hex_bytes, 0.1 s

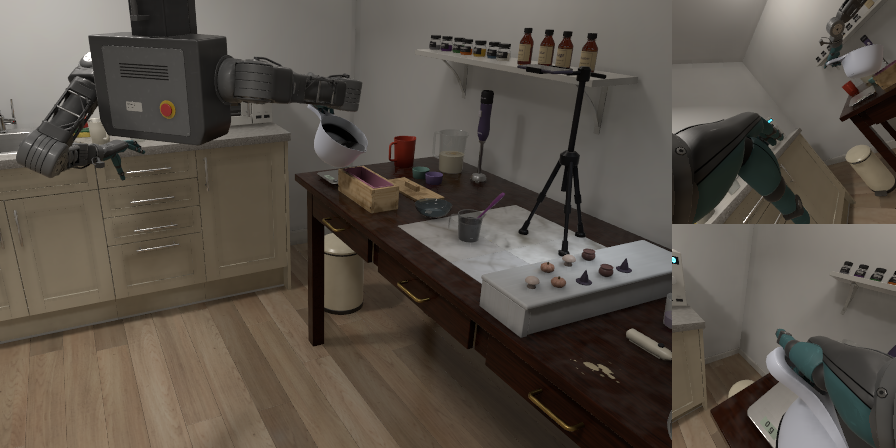R -67 478 2224, -15 93 32, 62 -16 76, 0, tips 64 98 76, 23 48 63, 5 48 65, -12 51 86. L -713 575 1944, 28 77 58, -43 64 -64, 96, tips 15 12 123, 21 -106 124, 4 -106 125, -13 -107 122. Base. Camera 1576, 0 38 93, 100 -1 0

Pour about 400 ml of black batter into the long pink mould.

7FC8057E881182C80DFFF8008008008008008008008008008007FA7F0800800800800800800000800800800800800800800800800800800800800800800
